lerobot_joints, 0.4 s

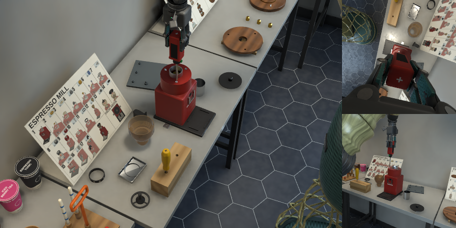R joints 151 27 27 99 -39 -69 -45, 733 -233 425, 0 -1 -100, 97 -26 1, 42. Torso joints 641. Base. Camera 485 972 1452, 14 -64 -75, -98 -21 0
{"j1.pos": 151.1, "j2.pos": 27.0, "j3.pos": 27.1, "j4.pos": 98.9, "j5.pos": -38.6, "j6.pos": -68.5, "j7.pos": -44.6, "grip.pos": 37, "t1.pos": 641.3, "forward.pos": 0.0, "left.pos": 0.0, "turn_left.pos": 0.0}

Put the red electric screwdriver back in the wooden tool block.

{"j1.pos": 151.4, "j2.pos": 26.9, "j3.pos": 27.2, "j4.pos": 98.5, "j5.pos": -38.4, "j6.pos": -69.1, "j7.pos": -44.8, "grip.pos": 28, "t1.pos": 641.5, "forward.pos": 0.0, "left.pos": 0.0, "turn_left.pos": 0.0}
